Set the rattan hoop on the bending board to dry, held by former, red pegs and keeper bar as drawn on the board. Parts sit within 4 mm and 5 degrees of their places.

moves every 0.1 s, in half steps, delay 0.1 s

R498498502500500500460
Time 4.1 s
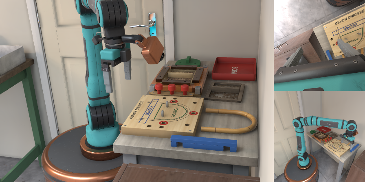C522 R478605523500600500546500589110

R506500516500496498460
R516502537498490498460
R531504571497482494465
R546508606495472492500
R557512633495464490500
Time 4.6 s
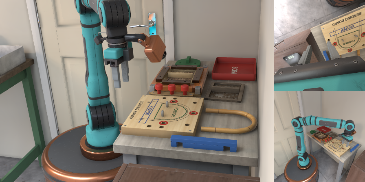C522 R482606531502600499539500592048

R562516647497460488500
R565516655497458488500
R567516654499458486500
R569516658499458486500
R569516658501458486500
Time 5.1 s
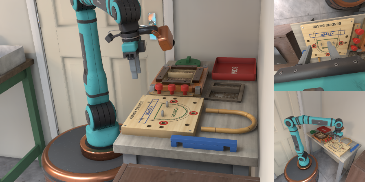C522 R495610560510600498512501599048

R569516658501458486500
R567516658503458486500
R567516658503458486500
R568516660503458486500
R568516660503456486500
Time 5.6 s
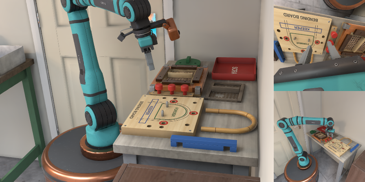C522 R507613588517598502487500599048

R568516660505456485500
R568518660507456487500
R568518660507458487500
R568516660509458487500
R566516661509458487500
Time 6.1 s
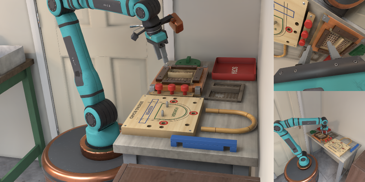C522 R521617619523597510459501591048

R566514661509458487500
R566516661509456487500
R566516661511456489500
R566516661511456489500
R564518661513458491500
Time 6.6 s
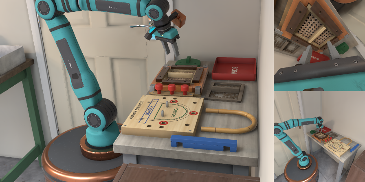C522 R535621653526594523432501573048

R564522663513458491500
R564524663513458491500
R564526661513458491500
R564530661513458493500
R561534659513458493500
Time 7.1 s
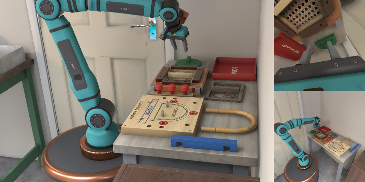C522 R546625681523591535416500554048

R559544651514460495500
R553554640514462495500
R541556611510470497500
R527554574508480497500
R514538539
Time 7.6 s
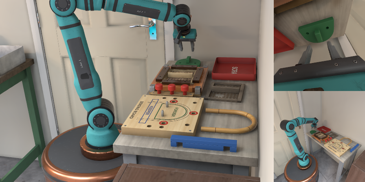C522 R557635708515587546405500531048

R506522516
hold
hold
hold
hold
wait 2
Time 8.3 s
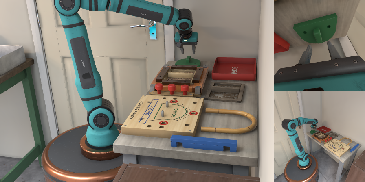C522 R558639711514586548404500529048

R496496500
hold
hold
R498496500
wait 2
R498500500
R498514500
R498530500
R498546500
